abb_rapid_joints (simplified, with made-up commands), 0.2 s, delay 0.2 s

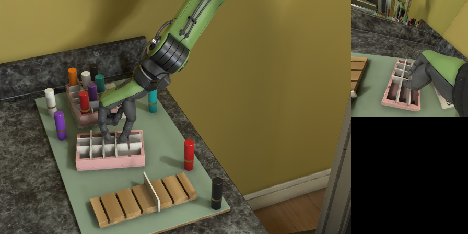R joints -27 47 86 -35 96, 339 -525 61, 25 7 -97, 50 -86 6, 7, tips 15 31 125, 15 63 125, 6 44 74, -10 40 66. Torso joints 858. Base. Camera 1030 87 814, -66 -43 -61, -55 84 0
MoveAbsJ [-27.0,47.3,85.9,-34.9,96.0], v10, fine, tool0;
g_MoveTo 7.1;
Set_thumb [15.2,31.2,124.6];
Set_index [15.2,62.9,125.3];
Set_middle [6.2,43.8,73.9];
Set_ring [-9.9,40.2,65.7];
Set_torso [857.6];
Set_base [0.0,0.0,0.0];

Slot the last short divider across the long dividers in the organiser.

MoveAbsJ [-25.3,44.7,94.6,-41.5,86.0], v300, fine, tool0;
g_MoveTo 6.9;
Set_thumb [15.2,31.4,124.6];
Set_index [14.7,62.9,125.2];
Set_middle [6.1,43.1,73.3];
Set_ring [-9.9,40.4,65.5];
